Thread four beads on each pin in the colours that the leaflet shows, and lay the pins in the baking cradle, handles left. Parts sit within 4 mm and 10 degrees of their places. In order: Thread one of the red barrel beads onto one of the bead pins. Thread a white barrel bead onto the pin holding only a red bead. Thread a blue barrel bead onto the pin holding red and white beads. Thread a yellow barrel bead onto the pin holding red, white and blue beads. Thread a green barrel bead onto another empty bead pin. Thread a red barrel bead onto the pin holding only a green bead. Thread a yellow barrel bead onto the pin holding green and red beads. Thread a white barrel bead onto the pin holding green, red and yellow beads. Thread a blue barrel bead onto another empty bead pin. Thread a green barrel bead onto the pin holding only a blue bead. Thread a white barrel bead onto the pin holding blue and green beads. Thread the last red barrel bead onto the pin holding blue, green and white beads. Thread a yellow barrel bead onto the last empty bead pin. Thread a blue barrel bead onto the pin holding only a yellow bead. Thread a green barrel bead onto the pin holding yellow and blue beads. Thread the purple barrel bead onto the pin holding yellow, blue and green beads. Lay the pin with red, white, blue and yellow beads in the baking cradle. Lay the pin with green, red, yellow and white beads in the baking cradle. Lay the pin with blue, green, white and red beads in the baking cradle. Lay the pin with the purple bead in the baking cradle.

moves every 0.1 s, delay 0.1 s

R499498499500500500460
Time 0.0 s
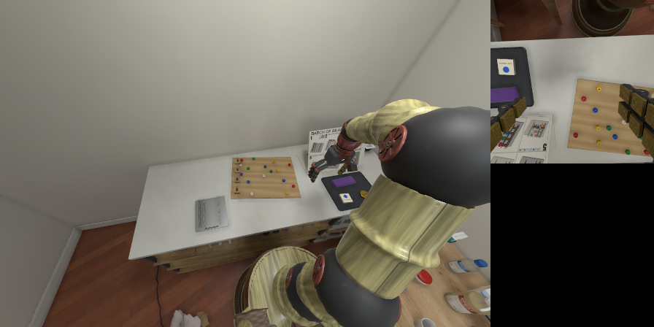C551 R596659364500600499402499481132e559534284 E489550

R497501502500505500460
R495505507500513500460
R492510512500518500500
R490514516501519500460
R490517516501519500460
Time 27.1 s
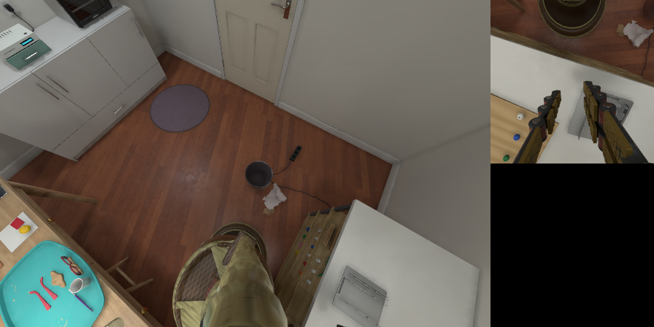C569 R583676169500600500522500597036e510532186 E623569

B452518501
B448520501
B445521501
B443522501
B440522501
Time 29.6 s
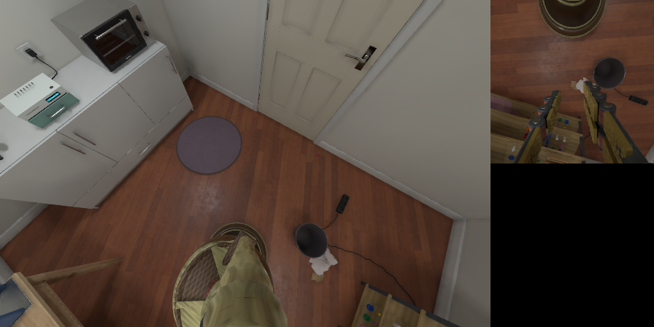C569 R583676168500600500522500597036e512532185 E623569

B466513501
B471511500
B476509500
B480507500
B484506500
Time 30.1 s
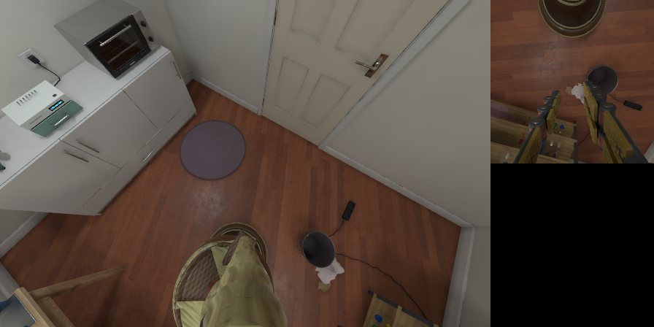C569 R583676168500600500522500597036e512532185 E623569

B489504500
hold
B499502500
B500504500
B500507500
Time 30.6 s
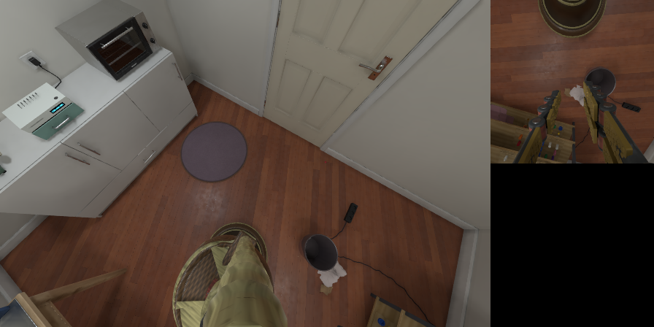C569 R583676168500600500522500597036e512532186 E623569

B500511500
B500515500
B500519500
B499523500
B499526500
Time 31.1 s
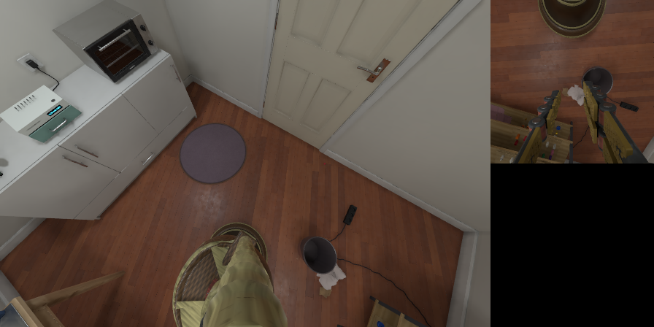C569 R583676169500600500522500597036e512532186 E623569

B500530500
B500534500
B499537500
B499540500
B499543500
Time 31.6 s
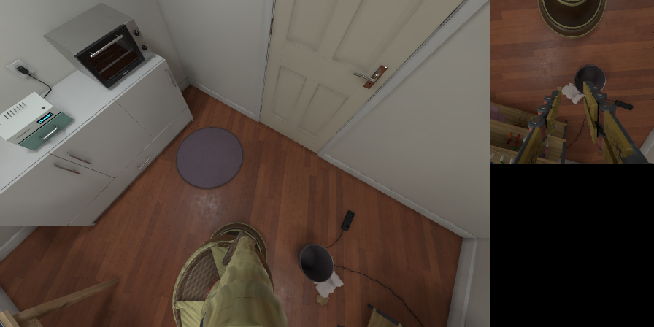C569 R583676169500600500522500597036e511532186 E623569

B499546500
B499548500
B499551500
B499553500
B499556500
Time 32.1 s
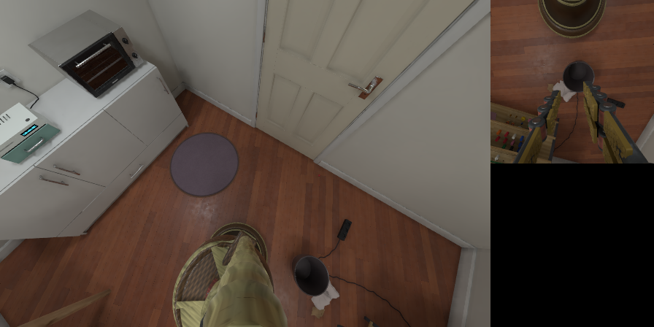C569 R583676169500600500522500597036e511532186 E623569

B498558500
B498559500
B499560500
B499562500
B498563500
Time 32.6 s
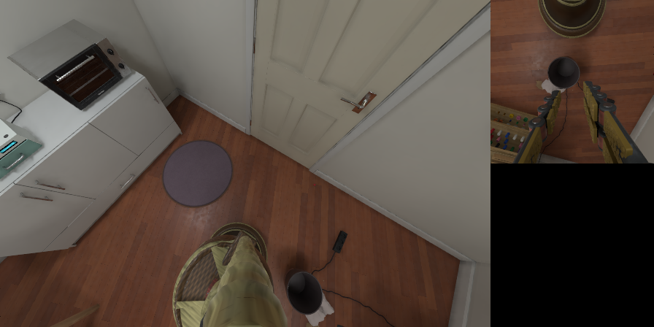C569 R583676169500600500522500597036e511532186 E623569

B498564500
B499565500
B499565500
B499565500
B499564500
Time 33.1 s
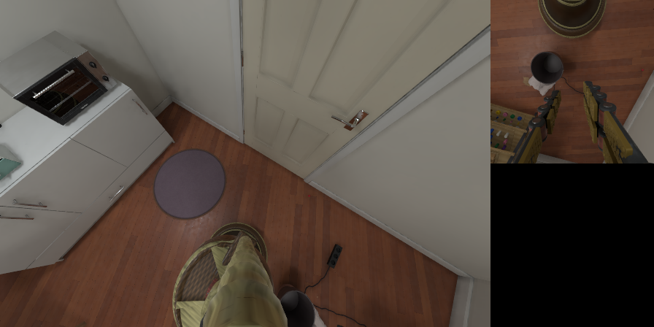C569 R583676169500600500522500597036e511532186 E623569

B498564500
B498564500
B499563500
B499561500
B499560500
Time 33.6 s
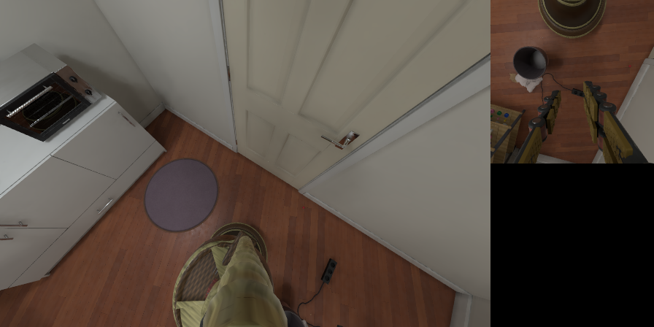C569 R583676169500600500522500597036e511532186 E623569

B499559500
B498557500
B498555500
B499553500
B499550500
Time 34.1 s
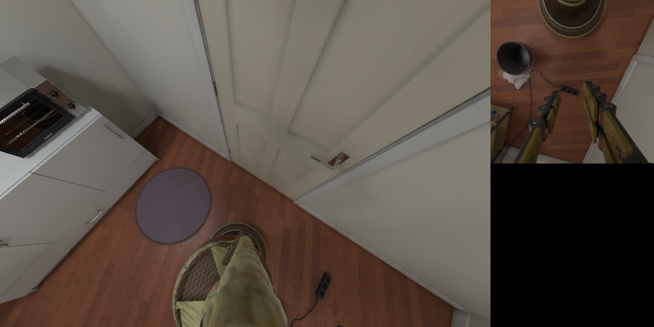C569 R583676169500600500522500597036e511532186 E623569

B499548500
B499545500
B499542500
B499539500
B500536500
